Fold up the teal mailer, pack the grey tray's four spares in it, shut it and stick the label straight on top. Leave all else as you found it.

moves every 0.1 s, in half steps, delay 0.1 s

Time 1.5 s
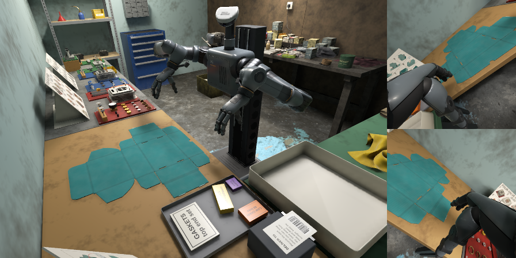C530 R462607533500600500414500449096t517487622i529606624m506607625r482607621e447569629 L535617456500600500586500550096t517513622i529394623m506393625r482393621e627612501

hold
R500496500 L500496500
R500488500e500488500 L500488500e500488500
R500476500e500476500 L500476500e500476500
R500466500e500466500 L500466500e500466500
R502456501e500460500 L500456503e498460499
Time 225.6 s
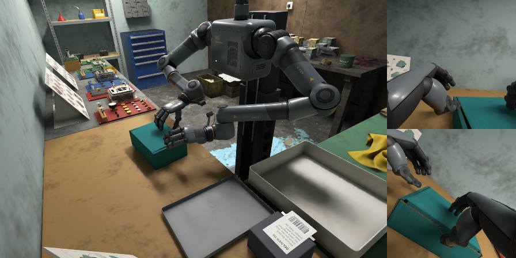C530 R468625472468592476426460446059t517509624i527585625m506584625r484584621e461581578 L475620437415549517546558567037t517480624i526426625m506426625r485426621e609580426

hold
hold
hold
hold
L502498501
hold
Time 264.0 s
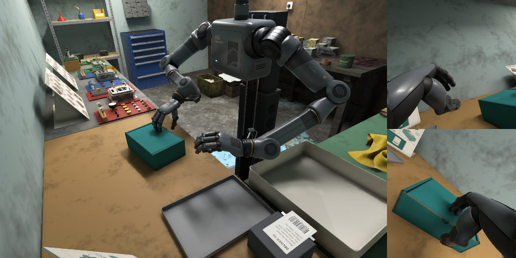C530 R466628476480597483425474439060t517509624i527585624m506586625r484585621e463583585 L507612411414546522551579533032t517477623i526428625m506429625r485428621e630584449

Rm500497500 L582498436489486488500i500499500m500501499r500501500
L581498438491484489500t500496500i500501500m500502499
Rm500496500 L581498438491484489500t500499500m500501500r500501500
L581498438489484488500t500498500i500502500m500501500
L582498436489484488500t499500500r500501500
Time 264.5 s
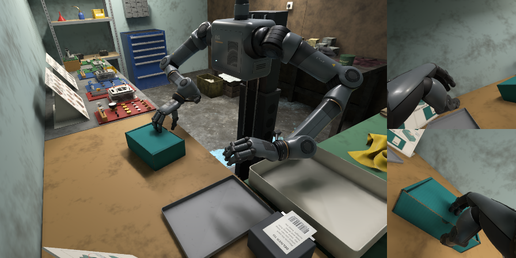C530 R466629476480596483425473439059t517509624i527584625m506586624r484585621e463583585 L530611393418557504555576533029t517475623i526430624m506430624r485430621e640573452

Rm500496500 L582496436489484488500t500498500i500501500
L582498436489484488500t500500501i500501500m500501500r500501500
Rm500495500 L581498438489484488500t500497500i500502500r500501500
L581498438489484488500t500500501i500501500m500501500r500501500
L579498436489484488500t500500499r500501500
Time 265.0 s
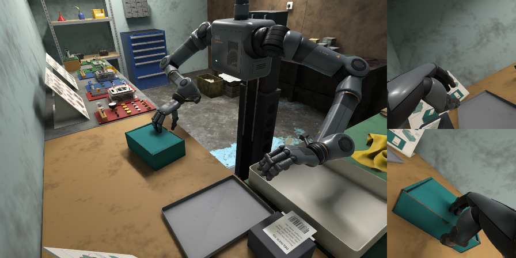C530 R466629476480596483425473439059t517509624i527584625m506586624r484585621e463583585 L553611374426566486559573534026t517474624i525432625m506431624r485431621e645565455

L579498436489484488500t500500499r500501500
Rm500494501 L579498436491484486500t500500499i500501500m500501500
R502506501 L574504437491484486500r500501500
L550522440493488486500t500497500
Rm500494500 L523542446497490485500t500500501i500501500m500501500r500501500
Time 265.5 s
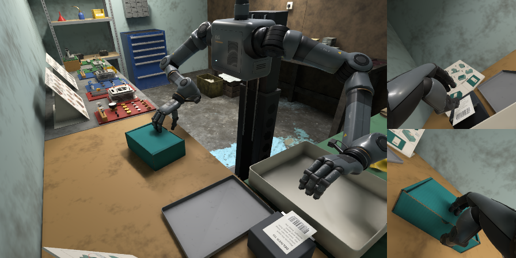C530 R466628476479596483425473439059t517509624i527584625m506586625r484585621e463583585 L574612356437572470562569536025t517474623i525433624m506432624r486432621e646562454

L491554458502494486500t500499500i500501500
Rm500494499 L472558471505498488500t500494499i500505499m500502500
Rm500494499 L478536486t500500501i500500501m500501500
L491512498t500501500i500499500
hold
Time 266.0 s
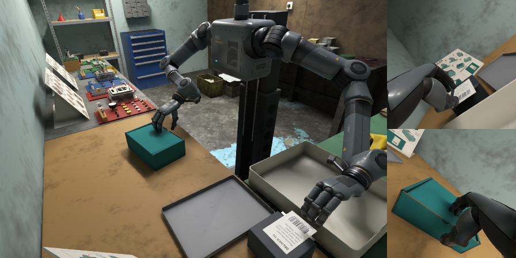C530 R465629476479596483425473439059t517509624i527584625m506585625r484585621e463583586 L572624348445578470567563539018t517470623i525436624m506434624r486433621e640566446

Rm500494500
Lt500501500
hold
L494504500502500494500t500503500i500497500m500497500r500498500
L485512503506500487500
L479518503510500482500t500505500i500495500m500495500r500495500
